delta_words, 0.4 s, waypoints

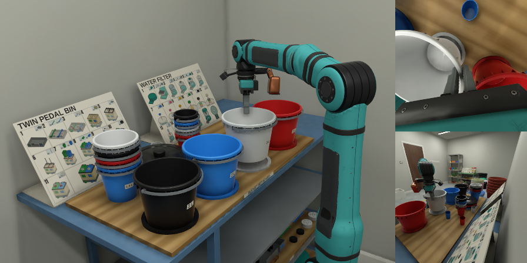R 164 530 1524, 0 99 -12, 3 12 99, 11. Camera 722, -2 37 93, 100 4 0

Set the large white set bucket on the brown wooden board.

R left 1 down 15 away 2 tipaway 0 close 4
